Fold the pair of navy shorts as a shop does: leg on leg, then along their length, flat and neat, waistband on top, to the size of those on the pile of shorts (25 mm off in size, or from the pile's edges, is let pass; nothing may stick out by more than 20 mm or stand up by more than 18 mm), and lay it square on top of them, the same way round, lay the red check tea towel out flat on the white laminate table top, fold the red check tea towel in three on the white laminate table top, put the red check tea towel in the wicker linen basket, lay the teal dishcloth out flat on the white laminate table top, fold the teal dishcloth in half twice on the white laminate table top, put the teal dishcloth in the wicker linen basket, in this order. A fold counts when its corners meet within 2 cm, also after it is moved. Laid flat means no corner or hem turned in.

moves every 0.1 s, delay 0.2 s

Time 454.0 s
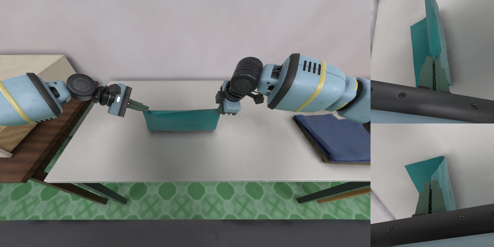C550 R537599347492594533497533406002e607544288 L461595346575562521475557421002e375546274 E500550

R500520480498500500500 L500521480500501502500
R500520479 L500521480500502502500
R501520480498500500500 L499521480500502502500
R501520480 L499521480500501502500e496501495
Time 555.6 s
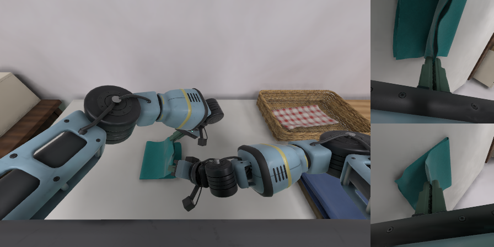C550 R487621295434566535428430496003e598573285 L485622328431572492428431495003e463550297 E500550

R506510501500500499500 L508509501500500497500
R507510500 L509510501500501497500
R506510500500500499500e504501498 L508510500500501498500
R506510500e502501498 L507510500500500498500
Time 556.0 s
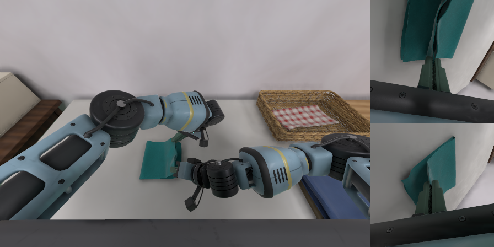C550 R488624295434567535428431496003e600574284 L487624327433573492427432495003e464552296 E500550

R505510501500500499500e502502498 L506511501e504512496
R505511500500500498500e502503497 L506511500501500498500
R504509500e501503497 L506510500
R503506500e501502498 L504507500
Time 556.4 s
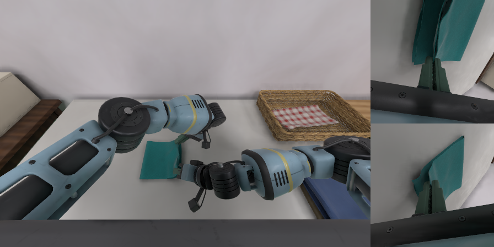C550 R491628295435568535427432496003e602575283 L490629328435576492424435496003e467556294 E500550

R502505500 L502506500e502509497
hold
L500501500
hold
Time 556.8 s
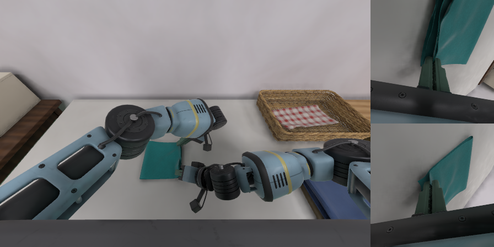C550 R492632295436568535426433496003e602576282 L492633328436576493424436495003e469560293 E500550

hold
R499499500500500500517 L499499500499500500517
R498498500 L498498500
R497497500 L497497500
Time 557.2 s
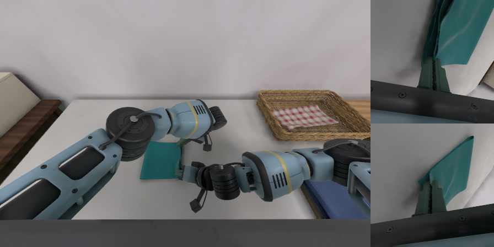C550 R492632295436568535426433496003e602576282 L492633328436576493424436495003e469560293 E500550

R498498500 L498497500
R499499500
R500499500
hold
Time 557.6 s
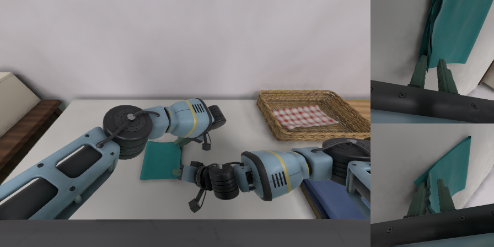C550 R492631295436568535426433496020e601576282 L491632328436576492424436495020e467560293 E500550

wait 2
R503500500501500498500 L503500500501500498500
R507500501501500497500 L507500501501500496500
R511499501500500495500 L511499501500500494500
R514498501500500492500 L514499501500500491500
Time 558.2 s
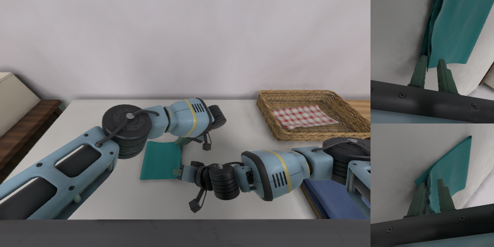C550 R492631295437569535425434495020e601576283 L492632328437578493422437495020e467559293 E500550

R515496501501500489500 L514497502501500489500
R513495502501500487500e492480513 L512495502501500487500
R508493501501501487500e485479516 L509493501501500486500
R505492501501501486500 L505492500501500486500
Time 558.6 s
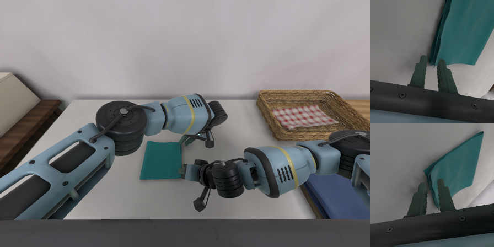C550 R497630296445575536418442495020e602571284 L497631328447584493416446495020e465558295 E500550

R503491500500500485500 L503492500501500487500
R502491499500500486500 L502492500500500488500
R501492500501500489500 L501492500500500490500
R501494500501500492500 L500494500500500492500
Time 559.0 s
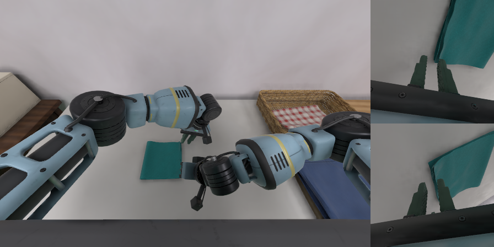C550 R500626296464586537407463494020e595562291 L500627329467594495406467494020e454554299 E500550

Le491495502
R500499500
L501500500
hold
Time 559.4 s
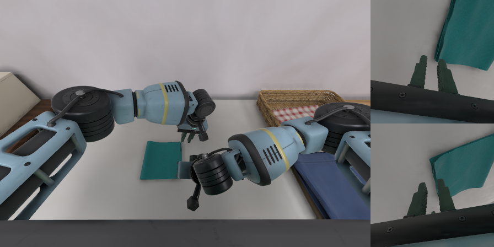C550 R501624296472588538404472494020e589558294 L500625328476597495403476494020e447551300 E500550

R501500500500500499520 L499500500500500500526
R509498499e506494499 L494498500500500499500
R519496498501500499500e516491496 L487496500500500497500
R532493496501500498500e527490490 L479493499500500496500
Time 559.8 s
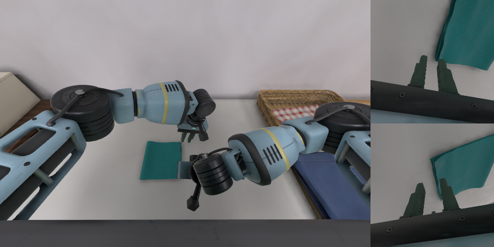C550 R501623296473588538404473494035e589558294 L500625328476597495403476494020e447551300 E500550

R541492495502501496500e535488487 L473492499499500495500
R544490496502501496500e539486483 L471492497499500495500
R544489498501500496500e540485479 L470494494500500495500
R542487504498501495500e538477479 L473497492504501494500
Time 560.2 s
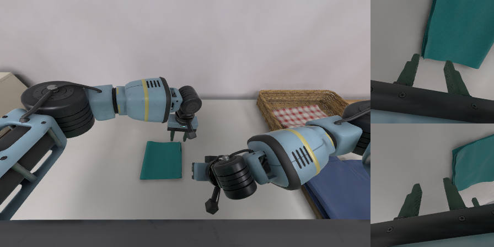C550 R514621294476589540403476494040e599554291 L492622328481598495402481494045e435549301 E500550

R541485509495502494500 L476501490508501494500
R539483514494502493500 L477503487510501495500
R539482515493501493500 L477504485511502495500
R539481516493501494500 L477504484511502494500
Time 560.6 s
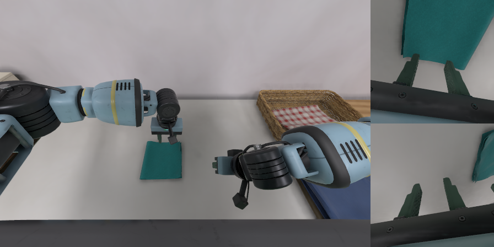C550 R534614296483592537401484496040e616545281 L479621324491600503401491494046e417547299 E500550

R539481516494501494500e520480476 L476505483511502494500
R539482515494502493500e517482479 L475505483511502495500
R538482515493502493500e513486482 L476504483510501495500
R537481513494501494500e513491481 L481505486508501495500
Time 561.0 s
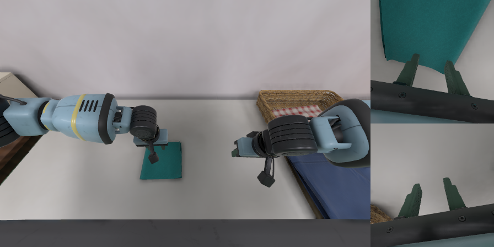C550 R549608302491595529400491498040e626536270 L470623318499598518400499496046e399547292 E500550

R536479512496501496500e515493479 L487504491506501496500
R537480509e515496474 L491508493503501499500
R536477507 L494509496
R529480505 L496508498
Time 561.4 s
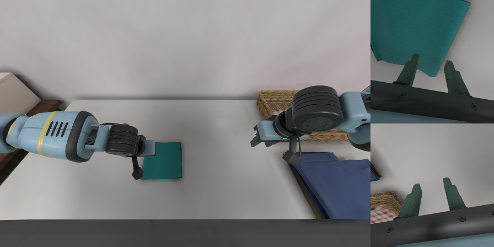C550 R567599308500598521400499501040e633532261 L461625312506595531400507498046e386549284 E500550

R521486503 L497505499
R511493502
R504498501
hold
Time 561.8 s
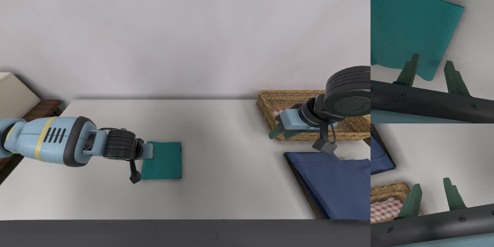C550 R578591310500598521400500501040e638531251 L460628311506595531400507499046e385551283 E500550

hold
R491504503499500502492
R482509506499499504500
R472514509498499506500
R465518511498498509492
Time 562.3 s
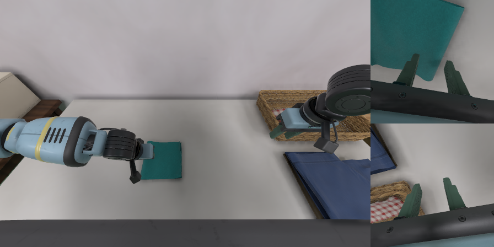C550 R577591311499598520400499501038e638531252 L460628311506595531400507499046e385551283 E500550

R462519512497498510500e485502526
R462519512497499510500e483502526
R461519512498499510500
R461520511498498510500
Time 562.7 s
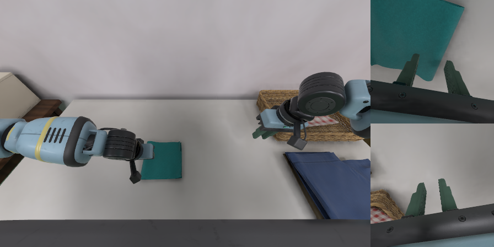C550 R564598315487598517401487499024e632532262 L460627311506595531400507498046e385551283 E500550

R461519512497498510500
R462518512497498510500
R462518511498498510500e481512520 L500501500
R461518509498498510500
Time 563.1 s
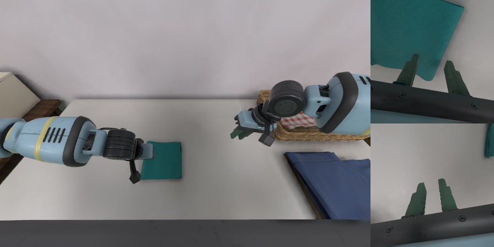C550 R549605319475596513403475498024e624536273 L460627311506595531400507498046e385551283 E500550

R460518508498498510500
R460518507498498510500
R460517507497498510500
R460517508497498510500e475521515
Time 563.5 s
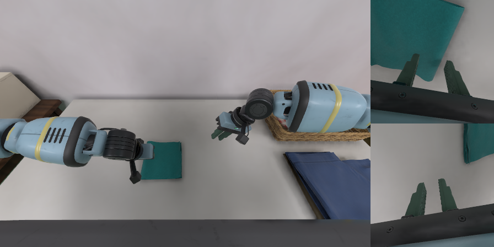C550 R530614325459591508409459496024e615543282 L460628311506595531400507498046e385551283 E500550

R461517507498498510500e475520513
R462516507498498510500
R469513505498498508500
R478510504499499506500
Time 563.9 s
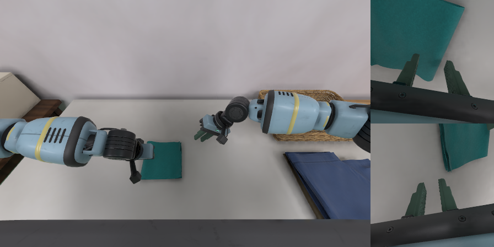C550 R515621328447585503415447496024e605552288 L460628311506595531400507498046e385551283 E500550

R489505502
hold
R500499500
hold
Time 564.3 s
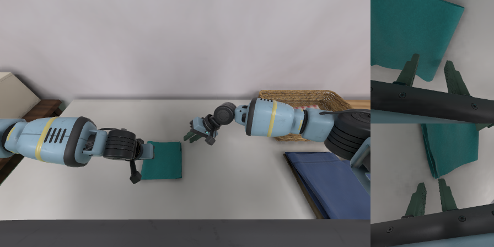C550 R503627330438579500421439495024e598560290 L460628311506595531400507499046e385551283 E500550

R500500500
R498502500
R495504500500500501500
R492506499499500502500
R491507499500500502500
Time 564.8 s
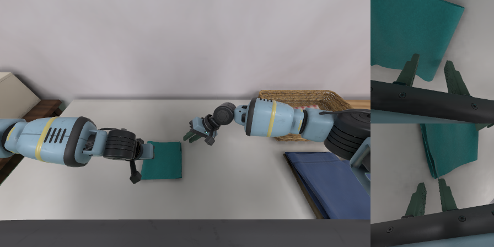C550 R502627330438579500421439495024e598560290 L460628311506595531400507499046e385551283 E500550

R492507499500500502500
R494505499
R497502500
hold
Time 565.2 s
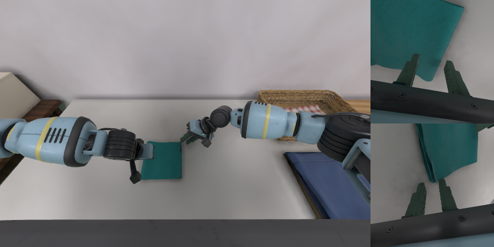C550 R499629330436577500423436495024e596563291 L460628311506595531400507498046e385551283 E500550

hold
R499501500
R497502500
R495503499
R494504499
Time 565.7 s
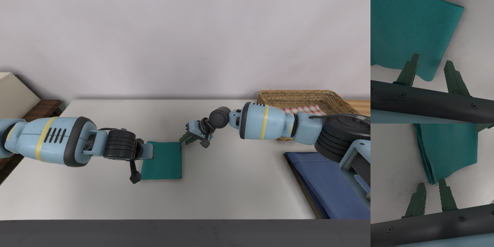C550 R498630330436577500423436496024e595563291 L460628311506595531400507499046e385551283 E500550

R493504499
R494504499
R494504499
R494504499e494500503
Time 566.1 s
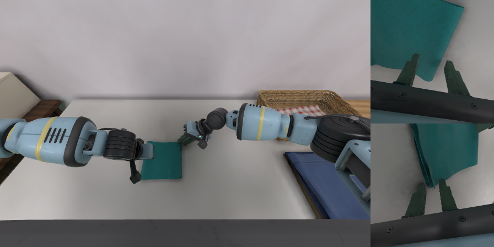C550 R495632329436577500423436496024e593564291 L460628311506595531400507498046e385551283 E500550

R494502500e494499503
R494502500e495500502
R495502500500500501497
hold
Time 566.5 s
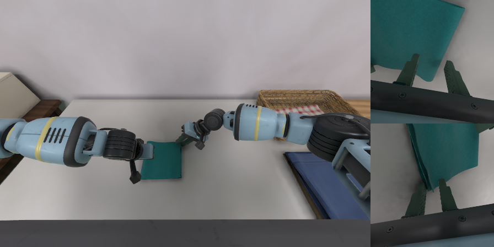C550 R493632329436577500423436496024e590564292 L460627311506595531400507499046e384551283 E500550

hold
hold
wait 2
R500502500500500500492
R501502500
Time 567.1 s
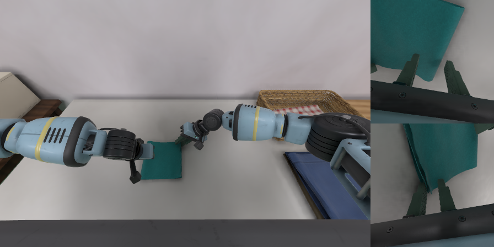C550 R493632329436577499423436496021e590564292 L460627311506595531400507499046e385551283 E500550

R501502500
R502501501500500500495
R503502500
R502502500500500500497
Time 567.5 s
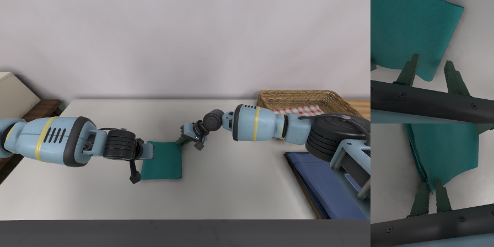C550 R493633329436577499423436495007e590565292 L460627311506595531400507499046e385551283 E500550

R501501500
hold
hold
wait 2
R499496499500500503500
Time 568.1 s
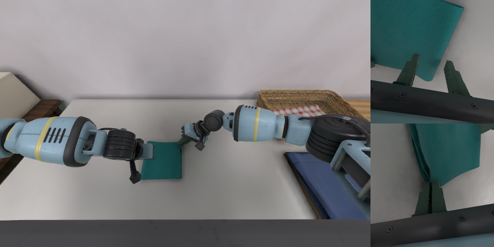C550 R494634329436577499423436496003e591565292 L460627311506595531400507498046e385551283 E500550

R497491498500500507500
R494487497500500511500
R491486495499500513500
R489486493499500515500
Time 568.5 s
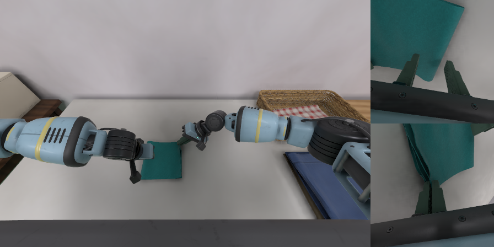C550 R493632329432574499427432496003e592566291 L460628311506595531400507499046e385551283 E500550

R488487493499500515500
R488489493499500515500
R487490493499500516500
R487492492499500516500
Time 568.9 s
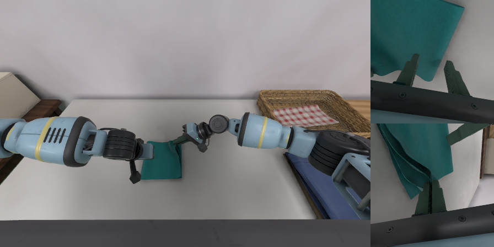C550 R489626326419558499442419496003e596574287 L460627311506595531400507499046e385551283 E500550

R487493493499500515500
R489494495499500512500e495519489
R493496496499500509500
R496497498
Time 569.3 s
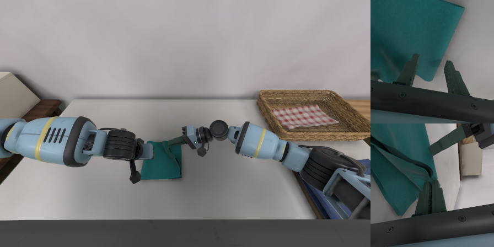C550 R483622323407536498464407498003e595585280 L460627311506595531400507499046e385551283 E500550

hold
hold
hold
hold
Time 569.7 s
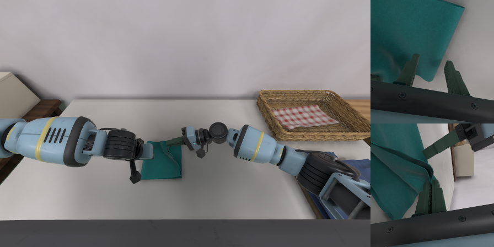C550 R481621322405531498469405498003e594589278 L460628311506595531400507498046e385551283 E500550

L501495502499499499500
L502490504497498498500
L504484506495498496500
L506481508493498495500
L510485512491499496500e506488506
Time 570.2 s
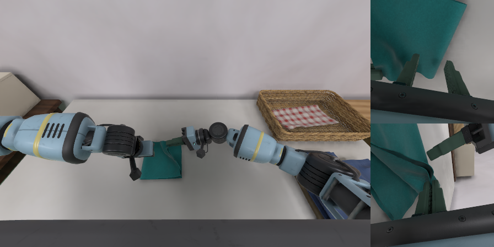C550 R481621322405531498469405498003e594589278 L460625312507596528400509497046e385550283 E500550

L515491515490500496500
L517494516490501496500
L516496514490501496500
L514500510494501497500
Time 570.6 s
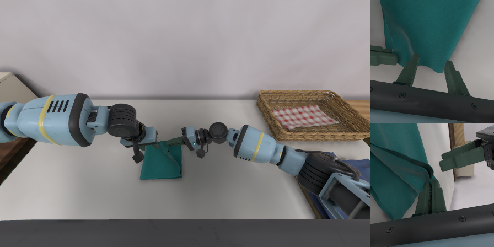C550 R481621322405531498469405498003e594589278 L465619318513598515401515494046e387546285 E500550

L511505505
L506505502
hold
hold
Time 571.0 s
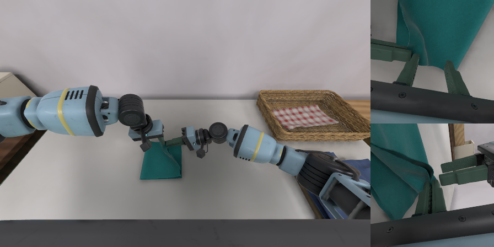C550 R481621322405531498469405498003e594589278 L471620321517598508402517494046e392547289 E500550

hold
L499502499
L498504499
L498506499
L498507500
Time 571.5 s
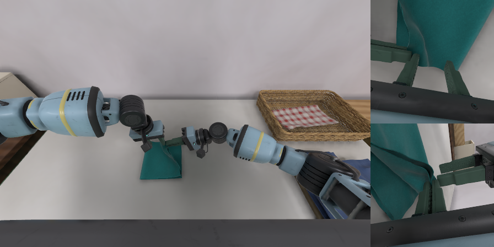C550 R481621322405531498469405498003e594589278 L471620321517598508402517494046e393547289 E500550

L499509500
L499509500
L500507500
R500499500500500501500 L500506500
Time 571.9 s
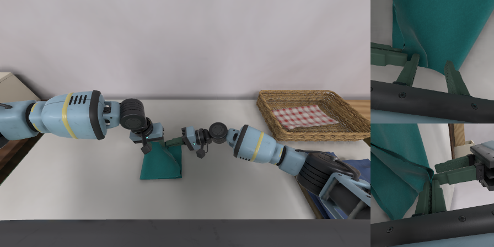C550 R481621322405531498469405498003e594589278 L470623321517598508402517494046e393549288 E500550

hold
hold
hold
L499497500
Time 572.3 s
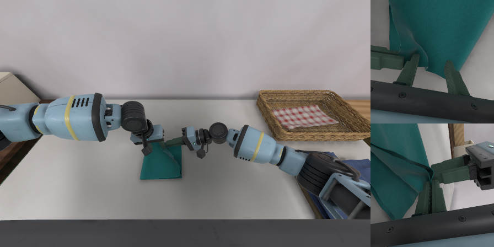C550 R481621322405531498469405498003e594589278 L470626321517598508402517494046e393550288 E500550

L498494500e498493500
L496490498
L494488495
L492487494
L491489493
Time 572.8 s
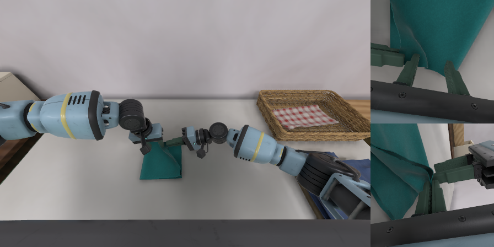C550 R481621322405531498469405498003e594589278 L469623320517598508402517494046e392548288 E500550

L493492495
L496494496
L498497498
L499499499
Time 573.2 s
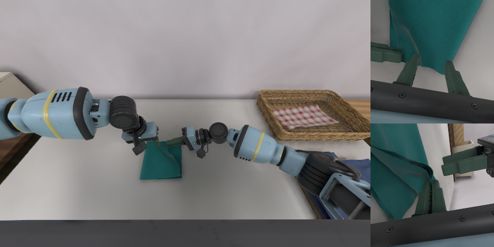C550 R481621322405531498469405498003e594589278 L466618318517598508402517494046e388546285 E500550

hold
hold
R503502502500500496500 L498501498502500501500
R507504504501500492500 L496503496505499502500
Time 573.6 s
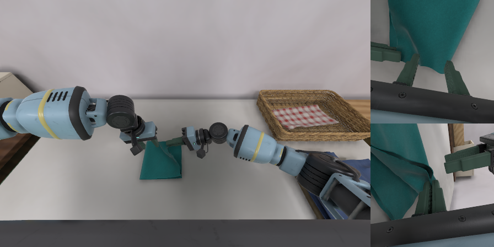C550 R481621322405531498469405498003e594589278 L465617317517598508402517494046e387545285 E500550

R512506507501500488500 L494505494508499504500
R515509508501500484500 L492507491510499505500
R516512510501500483500 L492510491510500505500
R516514509501500483500 L494513492509501505500
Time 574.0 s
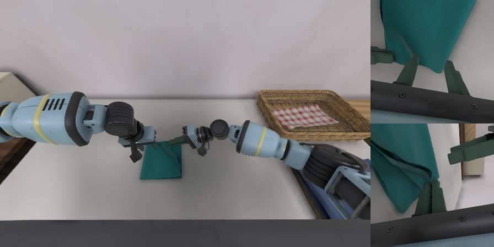C550 R485623324410543498457410497003e595584281 L463619315513598517401514495046e386545284 E500550

R514516509501500485500 L495515493508502504500
R511515508501500487500e493481511 L496514494506502503500e500506500
R508514505501500490500 L496512496503501502500e501504500
R505511504501500493500 L498508498
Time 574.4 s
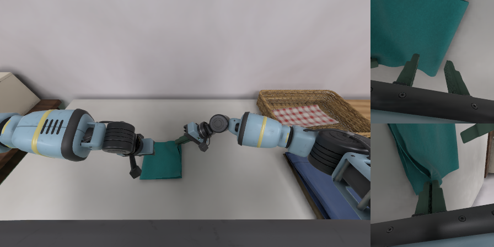C550 R491628327421561499439421496003e595573287 L461624312507596528400508497046e385548283 E500550

R502507502500500496500
R501501501 L500501499
hold
hold
